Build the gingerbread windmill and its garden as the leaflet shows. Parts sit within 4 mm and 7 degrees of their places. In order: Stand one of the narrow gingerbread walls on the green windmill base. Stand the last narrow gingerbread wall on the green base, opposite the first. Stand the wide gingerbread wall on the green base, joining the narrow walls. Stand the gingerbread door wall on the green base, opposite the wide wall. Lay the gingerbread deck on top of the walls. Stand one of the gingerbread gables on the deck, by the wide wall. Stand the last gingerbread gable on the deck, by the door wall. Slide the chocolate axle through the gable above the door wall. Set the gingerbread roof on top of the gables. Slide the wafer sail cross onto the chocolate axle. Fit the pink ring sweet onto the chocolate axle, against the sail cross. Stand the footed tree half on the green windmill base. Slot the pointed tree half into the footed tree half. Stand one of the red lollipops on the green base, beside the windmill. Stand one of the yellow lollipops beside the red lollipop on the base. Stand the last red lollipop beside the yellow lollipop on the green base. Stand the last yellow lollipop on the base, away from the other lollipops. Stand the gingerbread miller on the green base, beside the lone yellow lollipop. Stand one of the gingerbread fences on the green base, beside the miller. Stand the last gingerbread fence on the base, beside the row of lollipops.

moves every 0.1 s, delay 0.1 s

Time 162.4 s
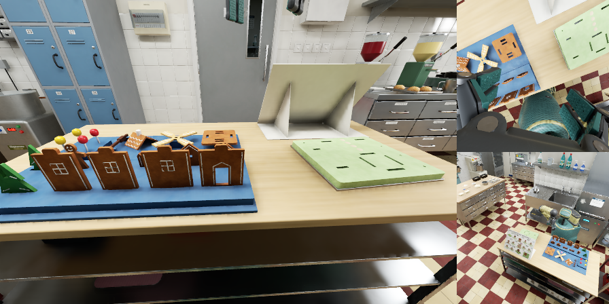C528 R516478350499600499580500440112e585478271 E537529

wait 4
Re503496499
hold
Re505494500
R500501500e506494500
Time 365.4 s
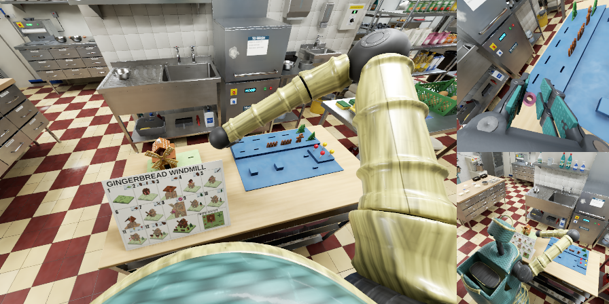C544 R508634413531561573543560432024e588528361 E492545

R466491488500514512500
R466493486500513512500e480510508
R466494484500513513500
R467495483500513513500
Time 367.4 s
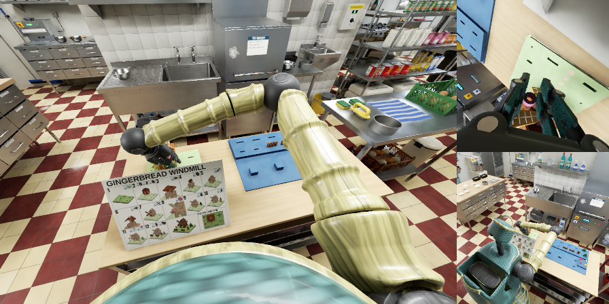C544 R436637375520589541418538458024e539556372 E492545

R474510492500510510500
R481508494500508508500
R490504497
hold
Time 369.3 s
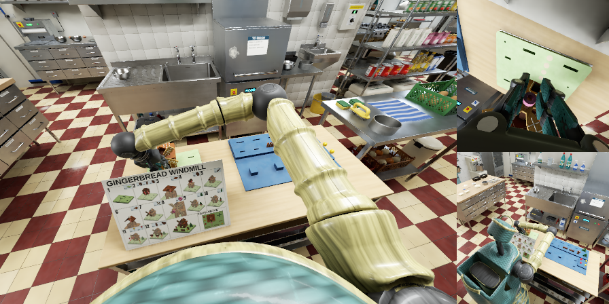C544 R425642372514592537408526471024e532563372 E492545

R498501505504499501500e499502500
R499501505506498502500
R499501506507498502500
R498502506508498503500
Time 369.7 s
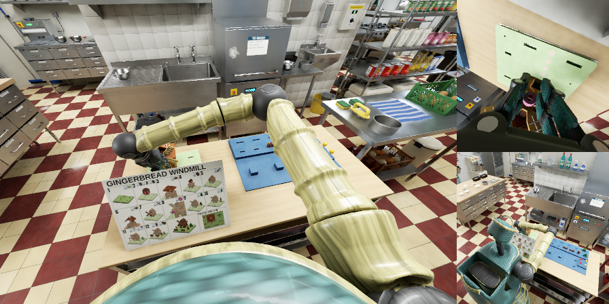C544 R424642375512590543408526471024e532564372 E492545

R498502506508498503500
R499501504506498502500
hold
R500500500500500500500
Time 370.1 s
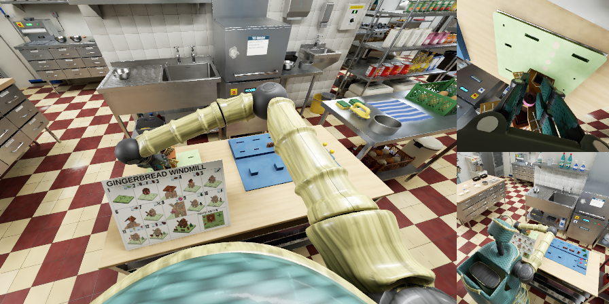C544 R424643377507585551408525471024e532562372 E492545

hold
hold
hold
hold
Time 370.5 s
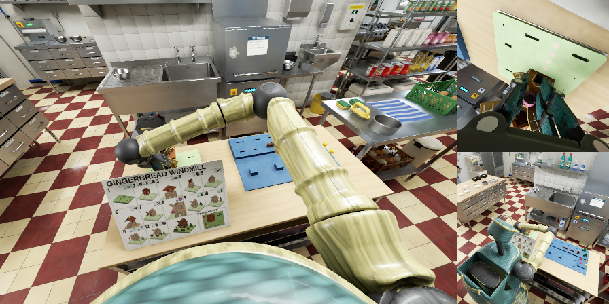C544 R424643377508586551408525471024e532562372 E492545

hold
hold
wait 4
R500500500500500500514
R500500500500500500509
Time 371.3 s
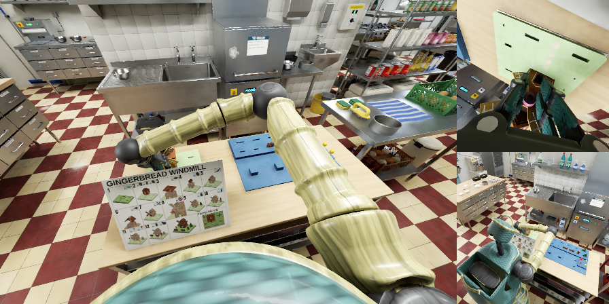C544 R424643377508586551408525471024e532562372 E492545

hold
hold
R498493499
R496482497
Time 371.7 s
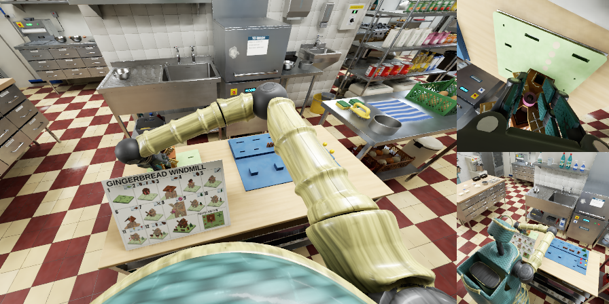C544 R424643377508586551408525471033e532562372 E492545

R499477495500499499500
R506480496499497499500
R519485499498494499493
R536489503497491498500
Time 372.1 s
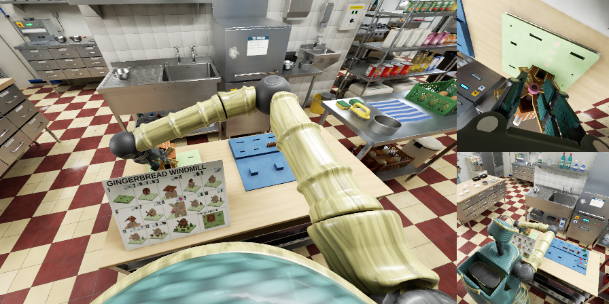C544 R425634375507586551409526468032e533557372 E492545

R548493506496489497500e557495504
R552496508495487497500
R552498511495487496500
R551498513495487496500
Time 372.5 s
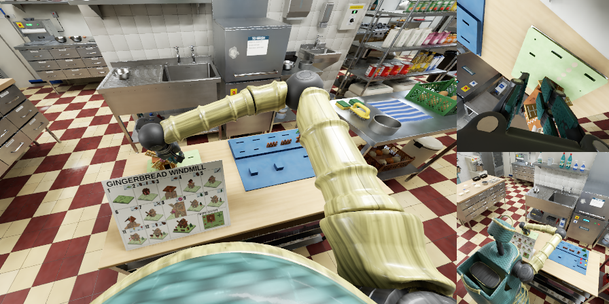C544 R445631378501589546417527450026e556554373 E492545

R551499514495487496500e562501492
R551500516495487497500
R551501518495488497500
R550501519495488496500
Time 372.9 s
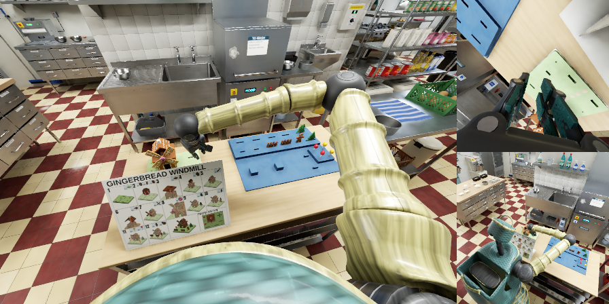C545 R468631385497592539431526433026e583554369 E492545

R548501519495487496500e553503482
R548502520495487497500e551505480
R549503522495488497500e545505480
R548502523496488496500e541504480
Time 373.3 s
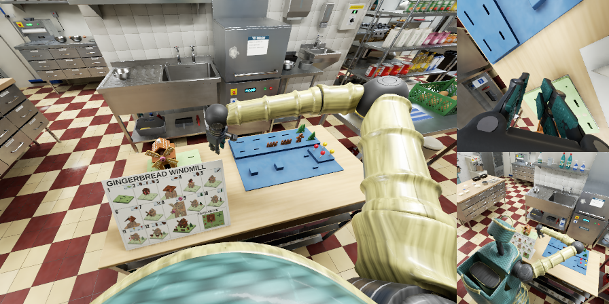C544 R490632393494595531446523419026e607554361 E492545

R546502523496487496500e537504480
R546503524495487496500e535505480
R547503526495487497500
R547503526495487497500
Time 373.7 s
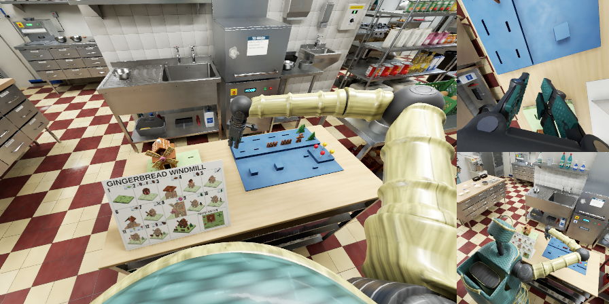C544 R511633404493597523465519408026e624557353 E492545

R546503526496487496500
R545503526496487496500e518506487
R544504527495487496500e514508490
R545505528495488496500
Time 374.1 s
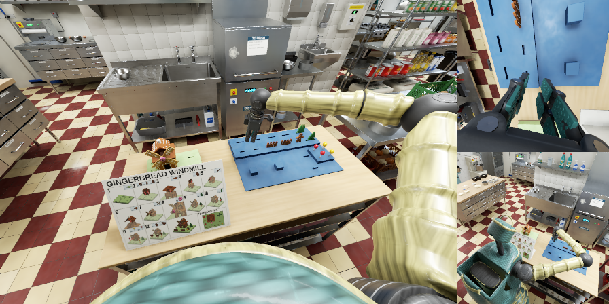C544 R531635416493599515485514402026e634559345 E492545

R544505528496488496500
R544504529496487497500
R543504529495487497500
R543504529495487496500e499507502
